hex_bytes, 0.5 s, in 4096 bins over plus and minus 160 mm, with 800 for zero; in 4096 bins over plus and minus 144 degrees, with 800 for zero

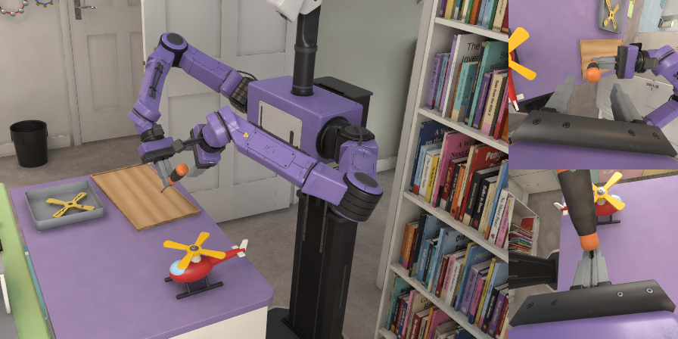R -210 739 1411, 39 75 -53, -82 2 -58, 5. L -137 620 1307, -43 70 57, -23 -69 68, 62. Base. Camera 939, 2 44 90, 100 -4 0

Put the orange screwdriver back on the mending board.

2987DA6118087217A2FFA7FF8077EC80080080055F800800800
